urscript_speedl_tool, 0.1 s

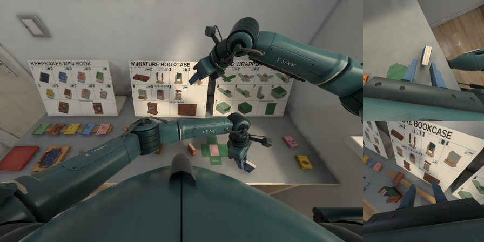R 59 256 432, -41 79 46, 75 0 66, 40. L 259 504 199, 34 90 -28, -63 0 -78, 34. Base. Head 0 50. Camera 541, 0 76 65, 100 0 0

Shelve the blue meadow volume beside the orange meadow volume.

speedl(in_tool([0.000, 0.000, 0.000, 0.00, 0.00, 0.00]), a=5) # right
rq_move(161) # right
speedl(in_tool([0.000, 0.000, 0.000, 0.00, 0.00, 0.00]), a=5) # left
rq_move(227) # left
set_base([0.000, 0.000, 0.00])
set_head([0.00, 0.00])
